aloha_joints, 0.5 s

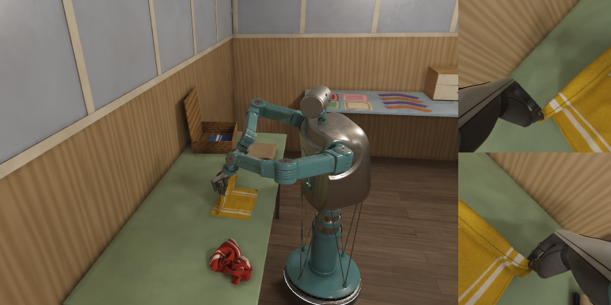R joints 114 34 -111 112 66 -80 104, 520 -149 127, -10 3 -99, 93 -36 -11, 0, tips 15 48 121, 22 57 126, 2 52 124. L joints 105 26 -101 84 75 -58 42, 612 92 133, -10 5 -99, -93 36 11, 0, tips 15 -39 125, 17 -53 126, 6 -45 63. Torso joints 253. Base. Camera 701 1531 1040, -8 -90 -43, -99 11 -3
[1.841, 0.460, -1.760, 1.461, 1.315, -1.020, 0.741, 0.00, 0.015, -0.039, 0.125, 0.017, -0.053, 0.126, 0.006, -0.045, 0.063, 1.993, 0.586, -1.932, 1.954, 1.144, -1.392, 1.808, 0.00, 0.015, 0.048, 0.121, 0.022, 0.057, 0.126, 0.002, 0.052, 0.124, 0.253, 0.000, 0.000, 0.000]

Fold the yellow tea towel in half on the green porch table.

[1.830, 0.485, -1.803, 1.509, 1.369, -1.044, 0.728, 0.00, 0.020, -0.077, 0.103, 0.025, -0.013, 0.101, 0.006, -0.045, 0.063, 1.938, 0.582, -1.928, 1.979, 1.185, -1.377, 1.841, 0.00, 0.020, 0.075, 0.105, 0.019, 0.031, 0.113, 0.004, 0.041, 0.118, 0.254, 0.000, 0.000, 0.000]
